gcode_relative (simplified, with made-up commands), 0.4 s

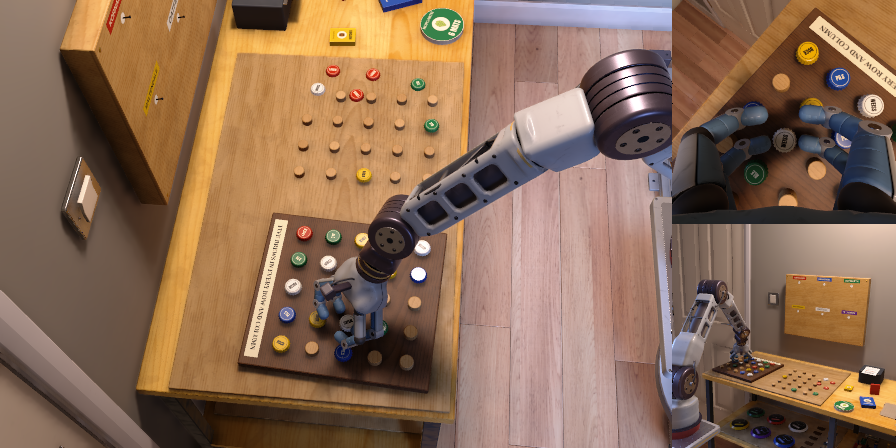R 956 207 54, 38 32 -87, 64 -77 0, 30, tips 18 -23 130, 18 23 131, -18 23 131, -18 -23 130. Base. Camera 821 720 1370, 11 -47 -88, -99 -11 -6

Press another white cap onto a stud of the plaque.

G91 G1 X0.0 Y0.0 Z2.4 A0.0 B0.0 C0.0 S19.7
M100 (thumb) 0.0 4.9 0.0
M100 (index) 0.0 -5.5 0.1
M100 (middle) 0.0 -4.9 -0.1
M100 (ring) 0.0 5.2 -0.1
